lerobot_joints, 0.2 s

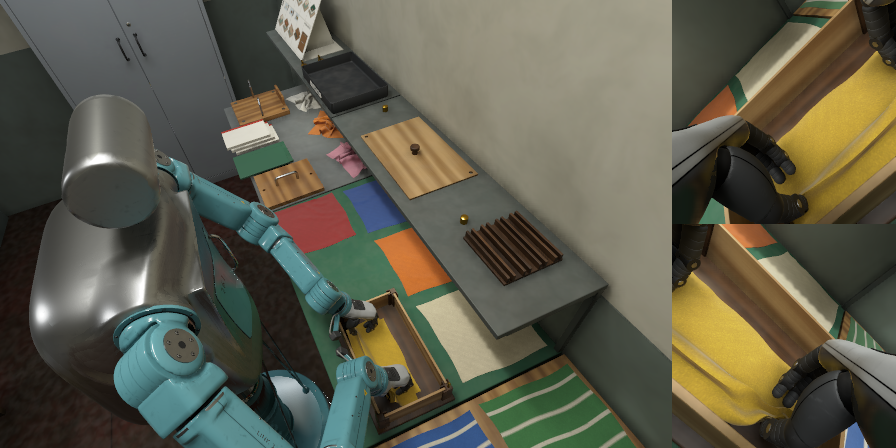R joints 37 50 -79 103 16 -56 73, 389 -236 41, -14 0 -99, 99 0 -14, 25, tips 15 26 124, 21 67 126, 4 67 126. L joints 39 1 -81 76 8 -76 79, 391 -55 42, -14 0 -99, -99 1 14, 24, tips 15 -27 125, 21 -66 126, 4 -66 125. Torso joints 428. Base. Camera 248 -571 1064, 16 66 -73, 93 -36 -12
{"right_j1.pos": 37.3, "right_j2.pos": 49.9, "right_j3.pos": -79.2, "right_j4.pos": 103.0, "right_j5.pos": 16.3, "right_j6.pos": -55.6, "right_j7.pos": 73.5, "right_grip.pos": 26, "right_thumb_x.pos": 15.1, "right_thumb_y.pos": 26.4, "right_thumb_z.pos": 124.5, "right_index_x.pos": 21.4, "right_index_y.pos": 67.0, "right_index_z.pos": 125.7, "right_middle_x.pos": 3.9, "right_middle_y.pos": 66.7, "right_middle_z.pos": 125.6, "left_j1.pos": 39.4, "left_j2.pos": 1.2, "left_j3.pos": -81.3, "left_j4.pos": 75.8, "left_j5.pos": 7.7, "left_j6.pos": -75.7, "left_j7.pos": 79.1, "left_grip.pos": 25, "left_thumb_x.pos": 15.1, "left_thumb_y.pos": -27.2, "left_thumb_z.pos": 124.6, "left_index_x.pos": 21.2, "left_index_y.pos": -66.4, "left_index_z.pos": 125.5, "left_middle_x.pos": 4.4, "left_middle_y.pos": -66.2, "left_middle_z.pos": 125.2, "t1.pos": 427.8, "forward.pos": 0.0, "left.pos": 0.0, "turn_left.pos": 0.0}

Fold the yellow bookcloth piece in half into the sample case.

{"right_j1.pos": 37.3, "right_j2.pos": 50.0, "right_j3.pos": -79.2, "right_j4.pos": 103.2, "right_j5.pos": 16.4, "right_j6.pos": -55.8, "right_j7.pos": 73.5, "right_grip.pos": 24, "right_thumb_x.pos": 15.3, "right_thumb_y.pos": 27.8, "right_thumb_z.pos": 124.1, "right_index_x.pos": 21.1, "right_index_y.pos": 66.3, "right_index_z.pos": 125.2, "right_middle_x.pos": 3.9, "right_middle_y.pos": 65.7, "right_middle_z.pos": 125.3, "left_j1.pos": 39.4, "left_j2.pos": 1.2, "left_j3.pos": -81.3, "left_j4.pos": 75.9, "left_j5.pos": 7.7, "left_j6.pos": -75.8, "left_j7.pos": 79.1, "left_grip.pos": 24, "left_thumb_x.pos": 15.2, "left_thumb_y.pos": -27.1, "left_thumb_z.pos": 124.7, "left_index_x.pos": 21.2, "left_index_y.pos": -66.1, "left_index_z.pos": 125.5, "left_middle_x.pos": 4.5, "left_middle_y.pos": -66.5, "left_middle_z.pos": 125.6, "t1.pos": 427.8, "forward.pos": 0.1, "left.pos": 0.0, "turn_left.pos": 0.0}
